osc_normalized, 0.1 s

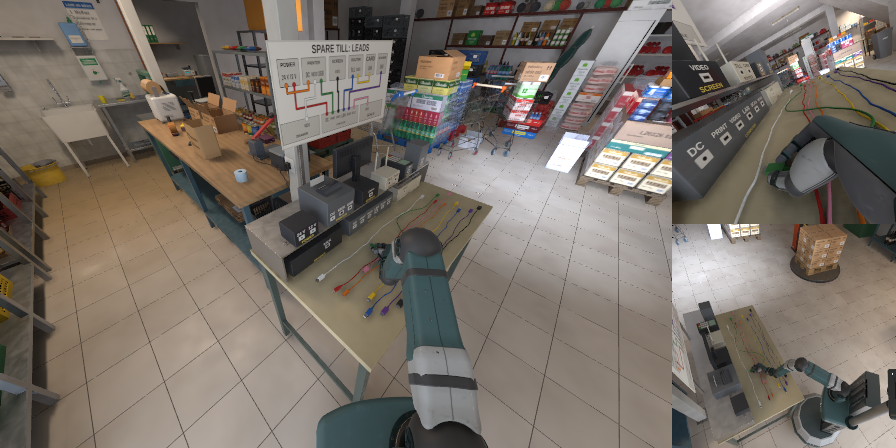R 771 -55 10, 77 48 -41, 53 -85 1, 3, tips 16 32 124, 16 59 125, 6 41 67. Base. Head -3 39. Camera 25 168 770, 77 -4 -63, -5 -100 0

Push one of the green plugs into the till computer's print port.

[0.000, 0.000, 0.000, 0.000, 0.000, 0.000, 1.00, 0.000, 0.000, 0.000, 0.000, 0.000, 0.000, 0.000, 0.000, 0.000, 0.000, 0.000, 0.000, 0.000, 0.000]
